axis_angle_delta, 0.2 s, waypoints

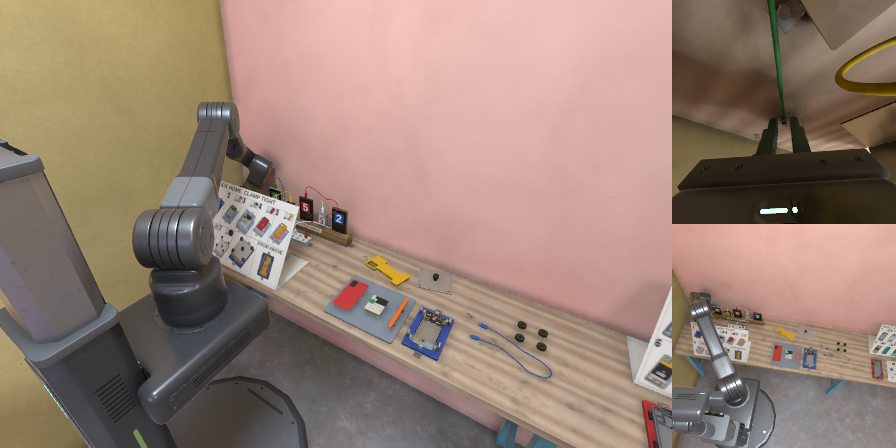R 570 423 20, -38 32 -87, -64 -77 0, 17. Base. Camera -230 -555 711, 72 45 -52, 54 -84 2

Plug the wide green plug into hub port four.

position: 0.0 0.0 0.0; rotation: -0.19 -0.34 0.92 0.5; gripper: 1.4
base: 0.0 -0.1 0.0
